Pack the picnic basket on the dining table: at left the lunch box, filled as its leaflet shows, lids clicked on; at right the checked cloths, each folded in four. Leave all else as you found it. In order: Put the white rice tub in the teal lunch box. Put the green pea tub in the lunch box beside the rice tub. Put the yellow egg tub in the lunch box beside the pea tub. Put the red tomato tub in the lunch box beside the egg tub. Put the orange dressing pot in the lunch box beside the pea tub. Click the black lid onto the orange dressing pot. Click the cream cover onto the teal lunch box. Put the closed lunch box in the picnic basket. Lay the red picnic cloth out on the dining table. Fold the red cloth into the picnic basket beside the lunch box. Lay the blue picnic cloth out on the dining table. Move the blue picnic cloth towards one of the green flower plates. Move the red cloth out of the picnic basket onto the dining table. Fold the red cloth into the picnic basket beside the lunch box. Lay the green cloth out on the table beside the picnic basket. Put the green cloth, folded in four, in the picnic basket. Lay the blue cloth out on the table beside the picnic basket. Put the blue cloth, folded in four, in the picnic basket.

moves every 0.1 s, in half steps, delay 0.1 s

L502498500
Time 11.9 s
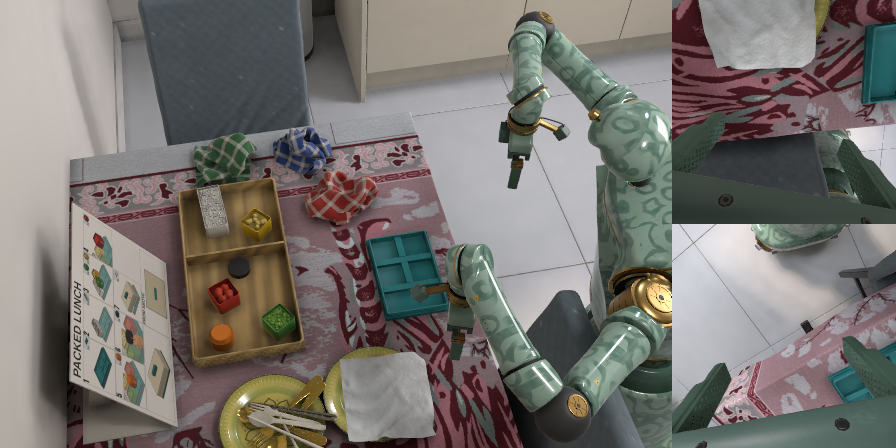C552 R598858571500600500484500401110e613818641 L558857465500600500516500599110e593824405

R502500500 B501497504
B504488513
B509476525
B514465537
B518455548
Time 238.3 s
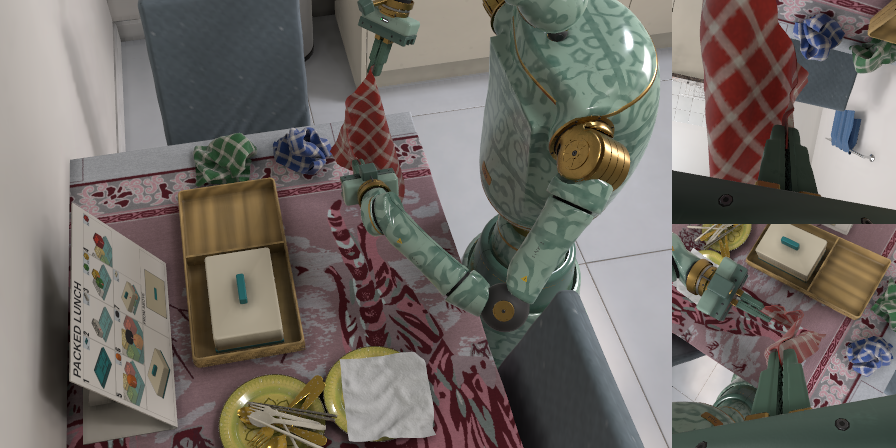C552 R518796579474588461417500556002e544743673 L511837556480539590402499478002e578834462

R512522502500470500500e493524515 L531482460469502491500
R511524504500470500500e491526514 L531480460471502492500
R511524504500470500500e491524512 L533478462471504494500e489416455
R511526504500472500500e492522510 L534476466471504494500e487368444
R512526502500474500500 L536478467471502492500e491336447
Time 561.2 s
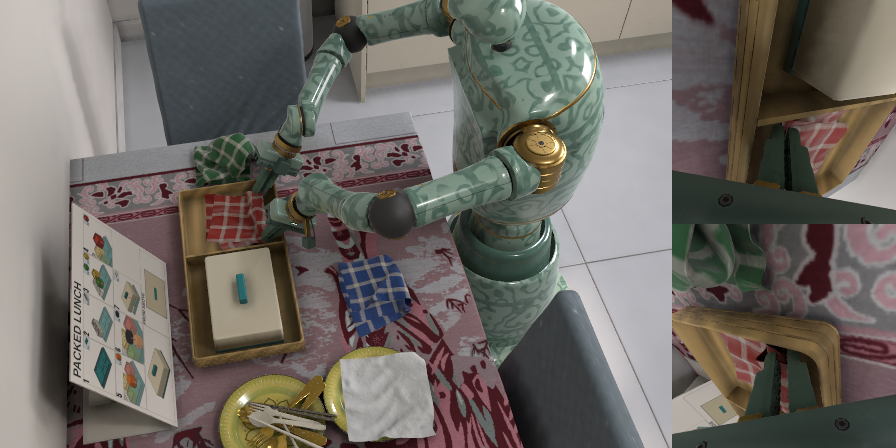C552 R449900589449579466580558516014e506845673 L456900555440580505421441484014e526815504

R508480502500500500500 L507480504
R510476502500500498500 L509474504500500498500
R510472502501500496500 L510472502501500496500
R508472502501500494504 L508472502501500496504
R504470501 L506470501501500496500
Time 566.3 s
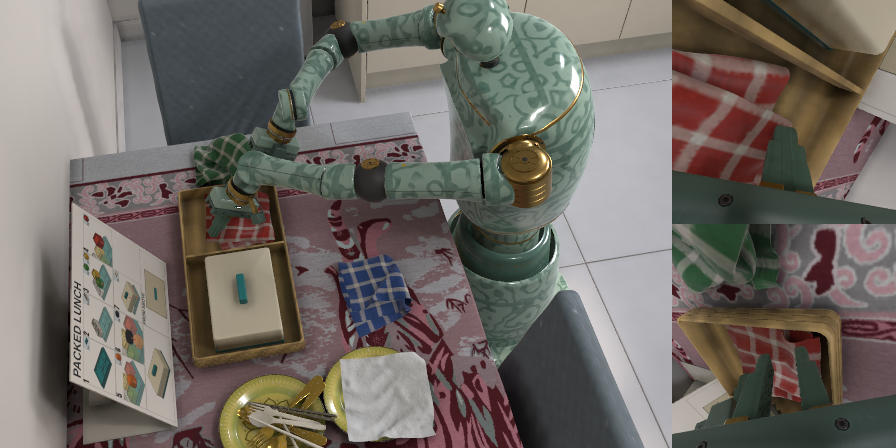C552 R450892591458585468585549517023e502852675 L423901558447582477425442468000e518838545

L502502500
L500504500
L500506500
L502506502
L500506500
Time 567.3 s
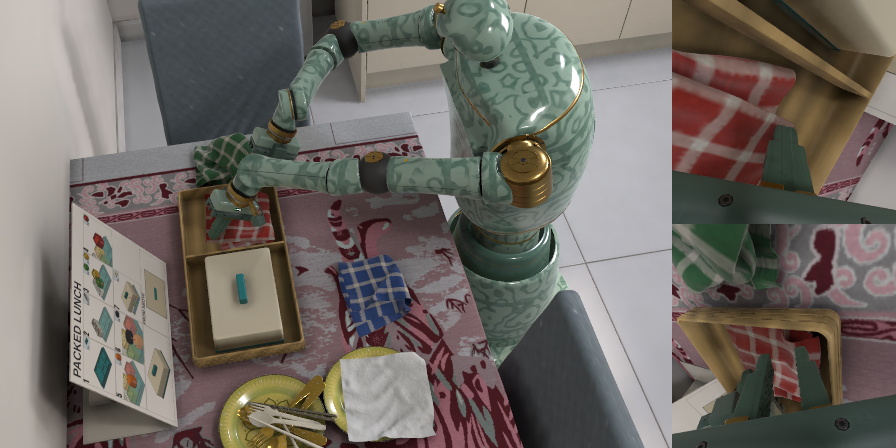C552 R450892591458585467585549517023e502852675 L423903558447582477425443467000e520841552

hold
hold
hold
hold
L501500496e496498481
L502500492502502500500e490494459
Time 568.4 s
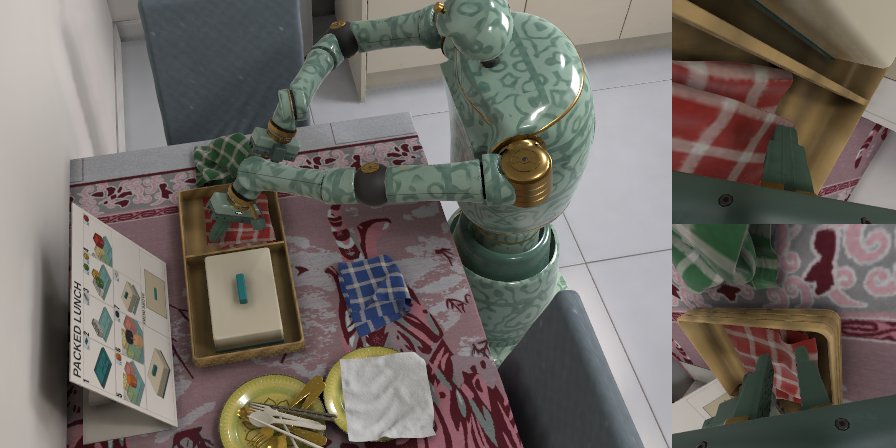C552 R450892591458585467585549517023e502852675 L424903555447582478425443468000e518839540

L503500486e498496479
L503500484
L503500486
L505500487
L505500487
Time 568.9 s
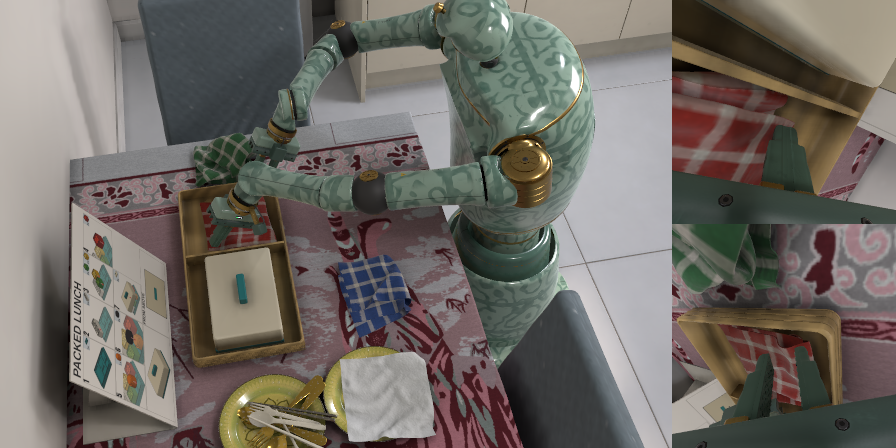C552 R450892591458585467585549517023e502852675 L425903552447582478425443467000e517837535

L503500484
L503500486
L505500487
L505500487
L502500490
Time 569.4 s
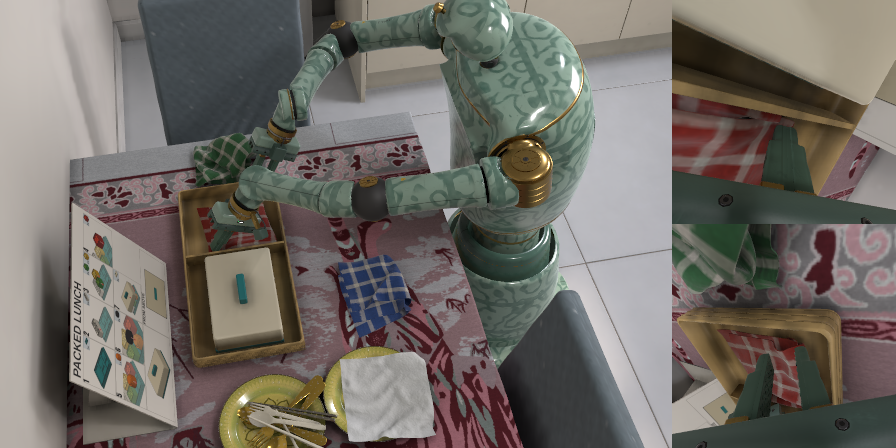C552 R450892591458585467585549517023e502852675 L426903548447582478425443467000e517836530

hold
hold
hold
L502494500
L503488503
L505480503498500500500
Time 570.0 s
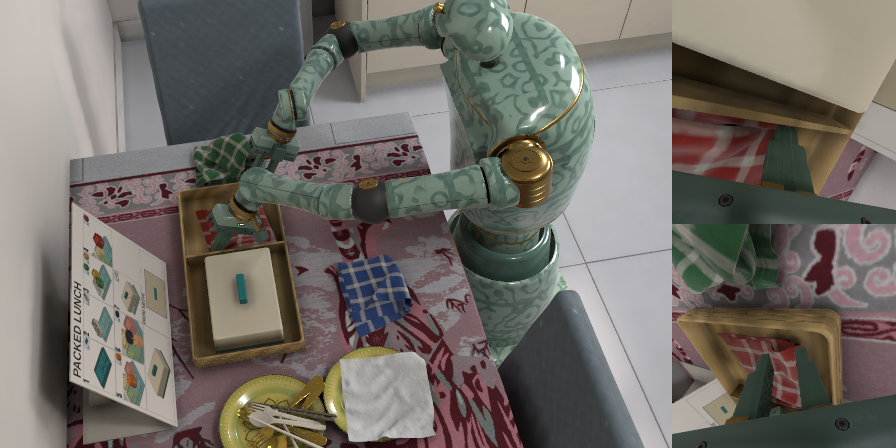C552 R450892591458585468585549517023e502852675 L426903548447582478425443468000e517836529

L509472506498500500510
L515466507500500502507
L521462508500498500509
L525458507
L529454508500500500504
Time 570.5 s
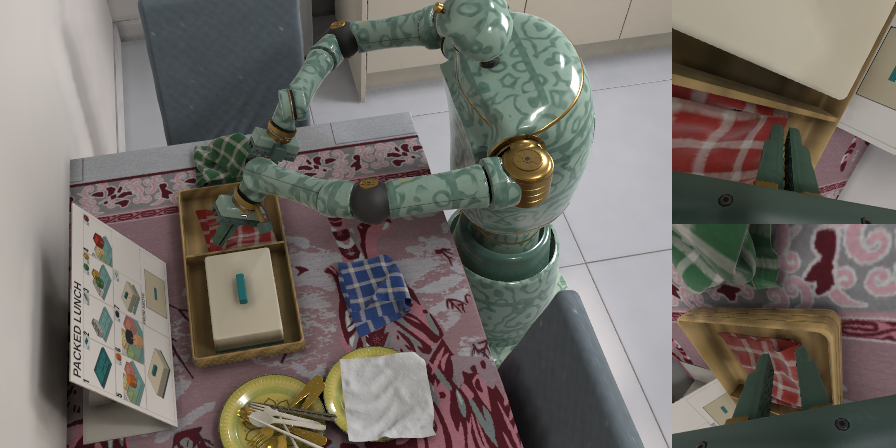C552 R450892591458585467585549517023e502852675 L429895549447582477425442468008e517828523

L533454507500502498500
L538456506501502496506
L543460501501504494500
L549462498504506493506
L555464493504508489500
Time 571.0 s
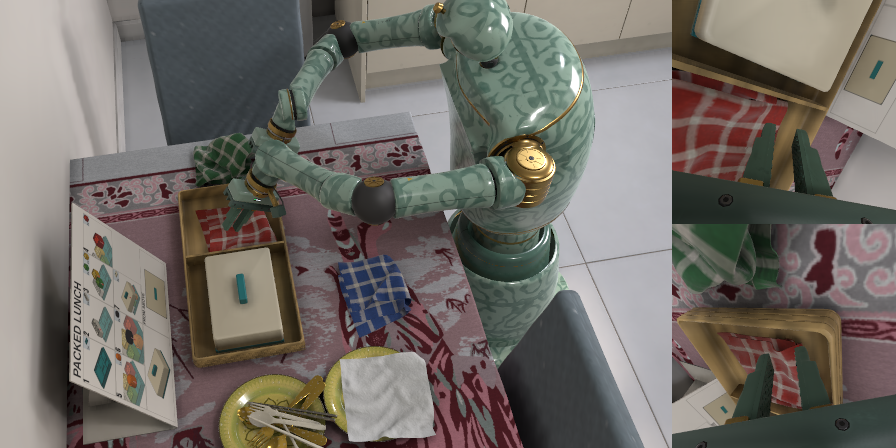C552 R450892591458585467585549517023e502852675 L439883550448583479423444469024e519817512

L557468490505508487506
L560468488505508485500
L559470490505510485500
L549474492504508489500
L534480495504506493500
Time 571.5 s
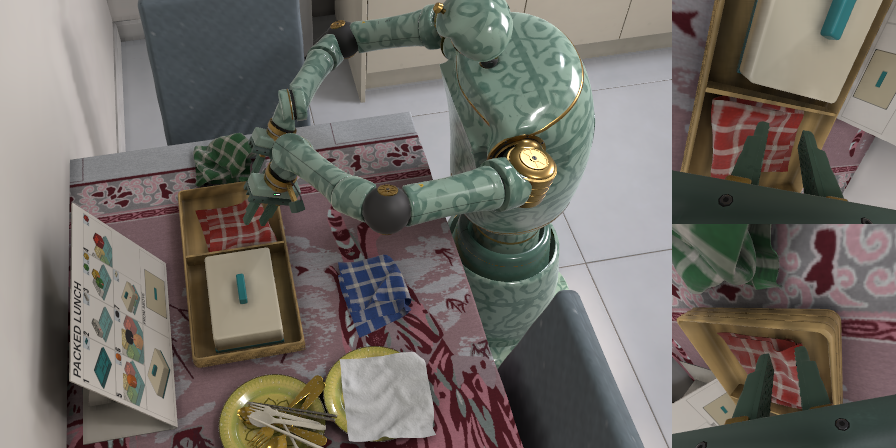C552 R450892591458585467585549517023e502852675 L454875547457589486415455474030e525809500

L519490498501502494500
hold
hold
hold
R502496502500500498500 L506496499504502499503
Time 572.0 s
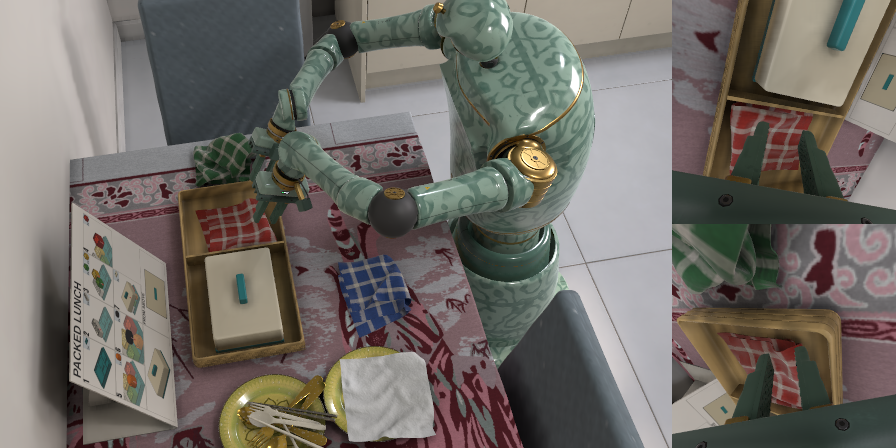C552 R450892591458585468585549517023e502852675 L457873546459590487413457475030e526808499

R500496502502500498503 L511492498511504498504
R499494504503502497500 L515490497515504497500
R501494506503502495500 L519488498520506494500
R498492508506502493500 L525484499524508493500
R498490510506504491500 L531480498528508492505
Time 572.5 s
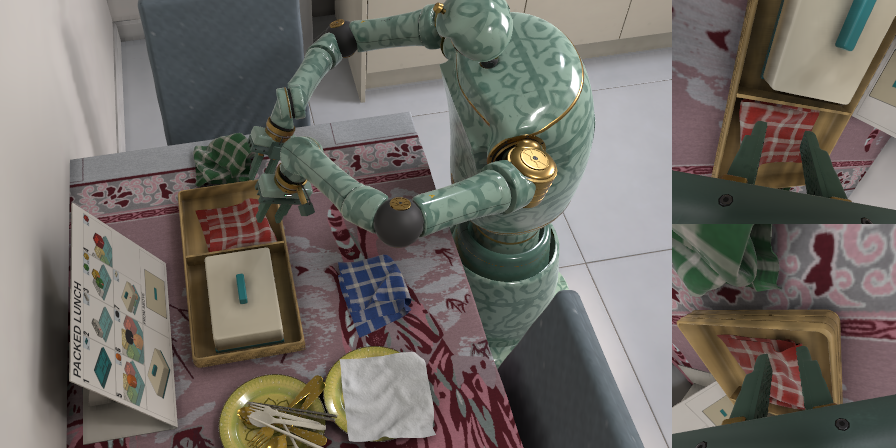C552 R450891592460587470587546517026e501850674 L461871546462593501411464473034e530809490

R498490508506504489500 L533480497530510492500
R498490508506502489503 L531480496532510493500
R498490510508502491500 L531478496533510491500
R498490510508504491500 L533478497531510490504
R498490510506504491500 L533476497530510492500
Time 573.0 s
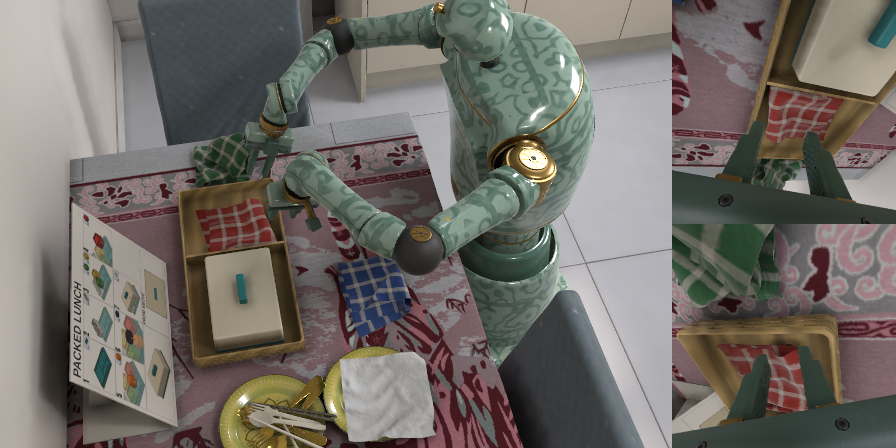C552 R449889594468592477591537517029e498845672 L469866545472591530406479473043e540815478

R498490510506502491500 L531476496532510493500
R498490510506502491500 L531476496533510491500
R498490508506504489500 L533476497533508491504
R498492508506504489503 L533476497532508493500
R496496509506502491500 L535478497531508496500
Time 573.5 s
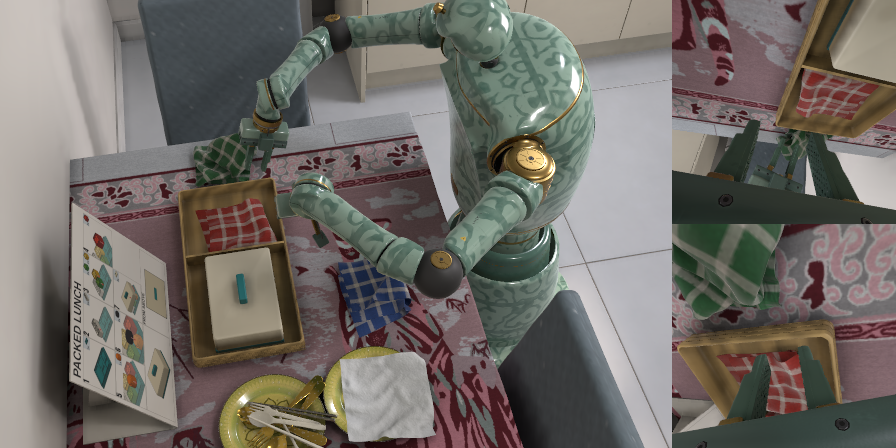C552 R448887597476595483595527516029e497841669 L478859544482580557403495477047e548821470

R494500511508502491500 L536478502531506498500
R494502509508502491500 L538480504533504501504
R494504507506502491500 L538480504532502505500
R492508509506502491500 L540480504533502507503
R490508510506502491500 L540480506533502507500
